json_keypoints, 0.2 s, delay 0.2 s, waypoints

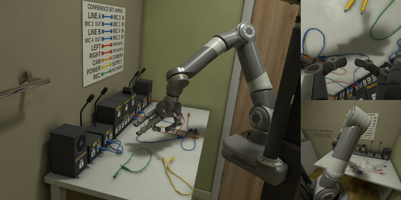R 371 328 81, 25 -3 -97, 36 93 6, 20, tips 0 -23 158, 30 124 157, 0 20 160, -30 124 157. Camera -430 1059 574, 74 -60 -30, -61 -79 7
{"arm": {"points": [340.9, 332.0, 197.3, 364.4, 309.4, 80.1, 378.5, 346.6, 82.5], "thumb": [0.0, -22.8, 157.7], "index": [30.3, 124.4, 157.2], "middle": [0.0, 20.4, 159.7], "ring": [-30.3, 124.5, 156.7]}}

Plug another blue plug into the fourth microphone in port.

{"arm": {"points": [346.5, 316.2, 199.5, 364.2, 286.0, 83.0, 387.3, 318.0, 84.9], "thumb": [0.0, -22.9, 157.6], "index": [30.3, 124.7, 156.9], "middle": [0.0, 20.5, 159.6], "ring": [-30.3, 124.4, 157.1]}}
